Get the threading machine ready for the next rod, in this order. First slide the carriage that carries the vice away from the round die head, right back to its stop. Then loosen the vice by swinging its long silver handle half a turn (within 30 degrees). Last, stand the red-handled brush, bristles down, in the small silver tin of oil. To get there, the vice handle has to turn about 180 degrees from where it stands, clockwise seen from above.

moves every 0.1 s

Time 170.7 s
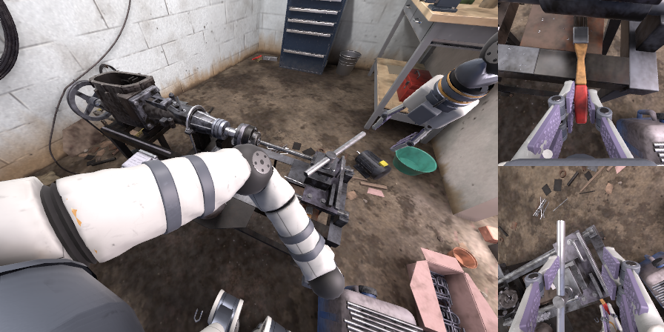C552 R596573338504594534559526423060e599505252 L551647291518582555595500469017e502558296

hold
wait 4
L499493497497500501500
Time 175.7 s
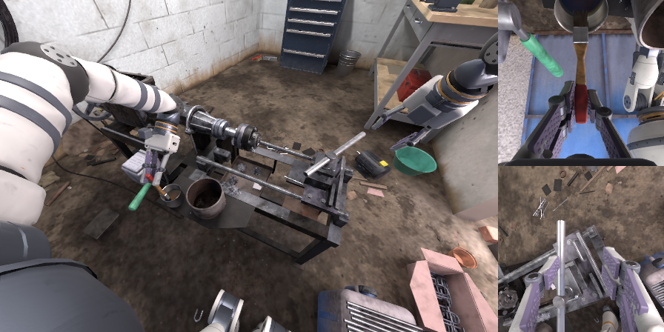C552 R596573338504594534559526423060e599505253 L429608324475559423595500470017e425530320

L500511499
L500506500500500500500
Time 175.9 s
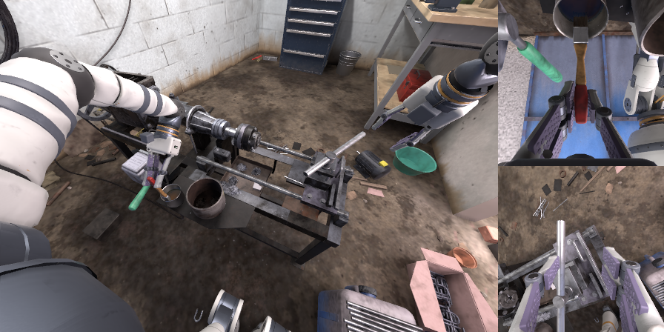C552 R596573338504594534559526423060e599505253 L429611323475559423595500469017e426532320

L500503500500500500533
hold
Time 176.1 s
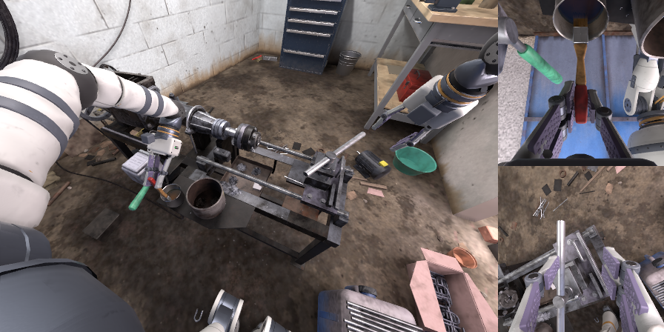C552 R596573338504594534559526423060e599505253 L429611323475559423595500470017e426532320

hold
hold
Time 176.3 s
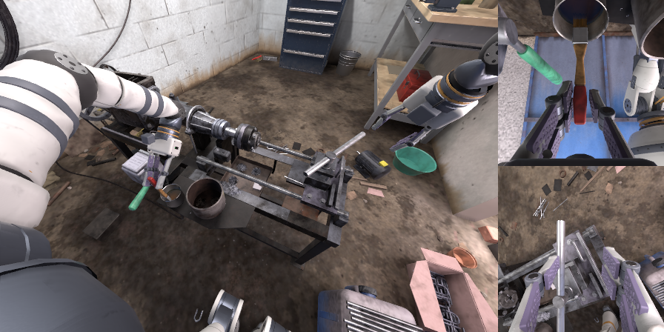C552 R596573338504594534559526423060e599505253 L429611323475559423595500469032e426532320

hold
L500500500
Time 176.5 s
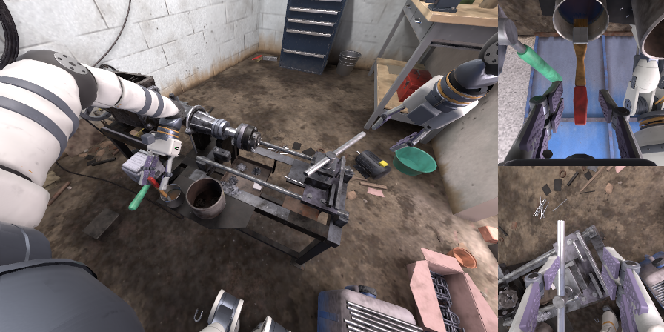C552 R596573338504594534559526423060e599505253 L429611323475559423595500469050e426532320

hold
hold
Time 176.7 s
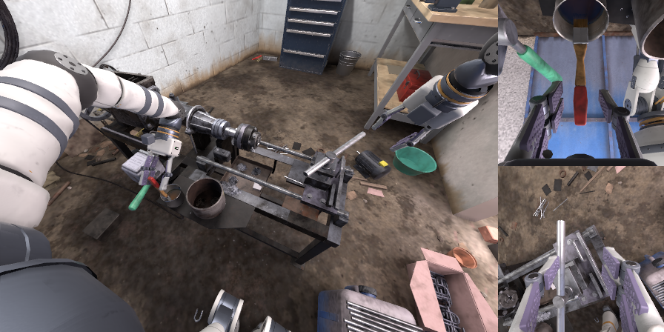C552 R596573338504594534559526423060e599505253 L429611323475559423595500469050e426533320

hold
L500492500
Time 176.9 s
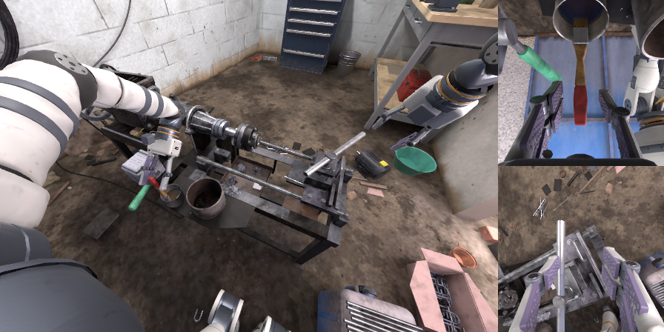C552 R596573338504594534559526423060e599505253 L429611323475559423595500469050e426533320

L500482500
L500468502
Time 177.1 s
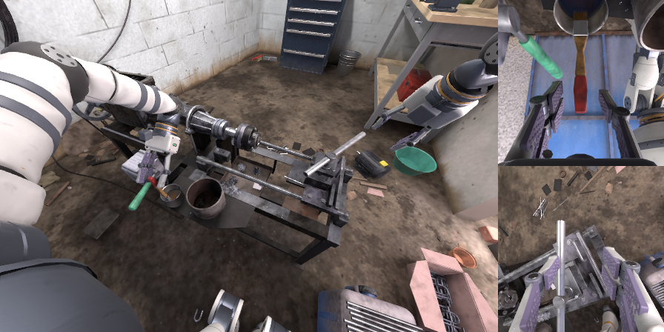C552 R596573338504594534559526423060e599505253 L429608323475559423595500469050e425530319

L501457504500500500507
L502451506499500500500
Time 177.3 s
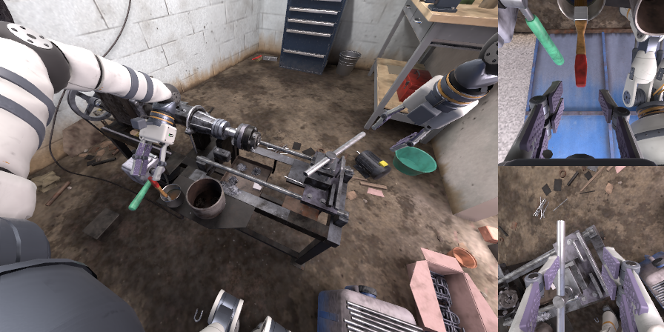C552 R596573338503594534559526423060e599505253 L429596324475560424595500469050e422524318

Re500500500 L503452508499500500510e506470497
L503464507e514473500
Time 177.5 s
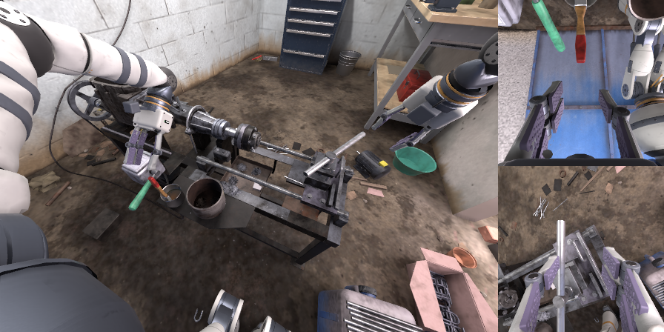C552 R596573338504594534559526423060e599505253 L429586326476560424595500469052e422517317

L503477505e513482501
L501488503
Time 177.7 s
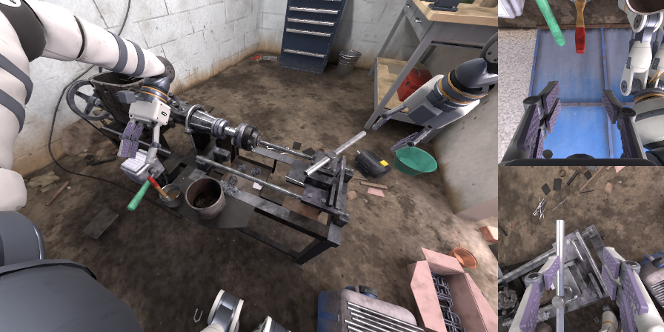C552 R596573337503594534559525423060e599505252 L429583326476559423595500469060e424512317

hold
hold
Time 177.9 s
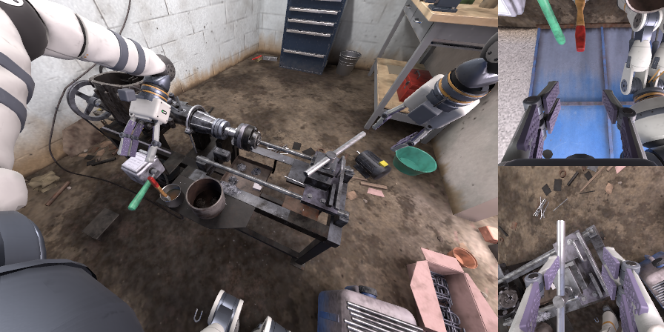C552 R596573338504594534559526423060e599505252 L430582327475559423595500469060e425512317

hold
hold
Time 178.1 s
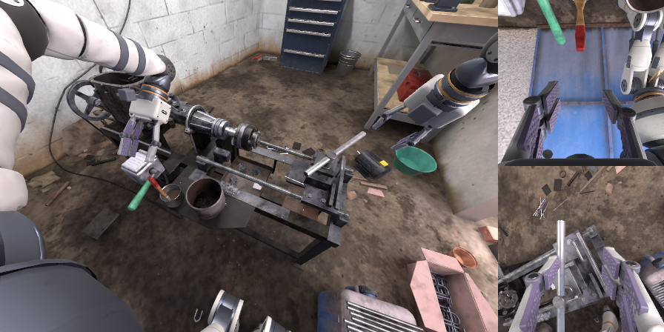C552 R596573338504594534559526423060e599505252 L430582327475559423595500469060e425512317

hold
hold
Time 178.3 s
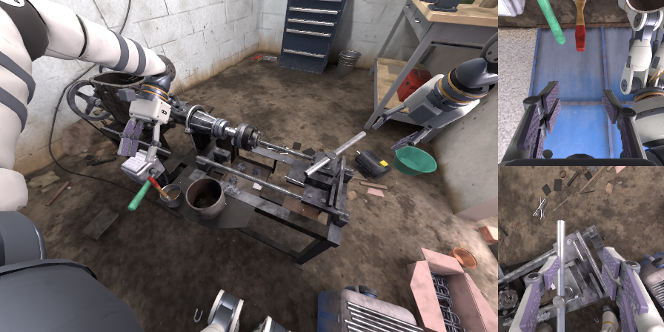C552 R596573338504594534559526423060e599505252 L430582327475559423595500469060e425512317

hold
hold
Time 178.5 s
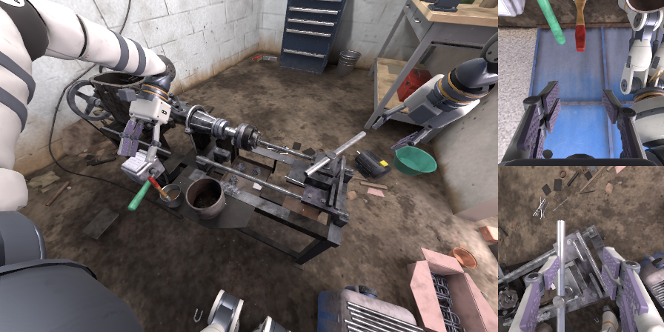C552 R596573338504594534559526423060e599505252 L430582327475559423595500469060e425512317

hold
hold
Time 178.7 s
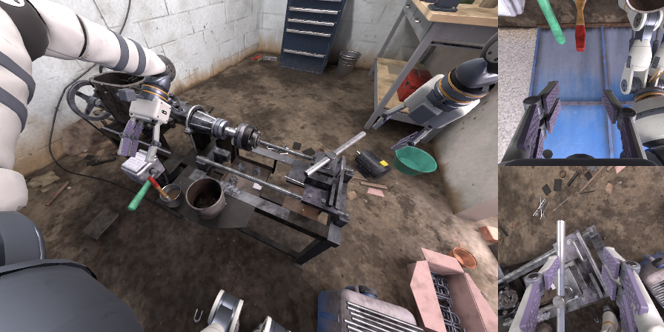C552 R596573338504594534559526423060e599505252 L430582327475559423595500469060e425512317

done
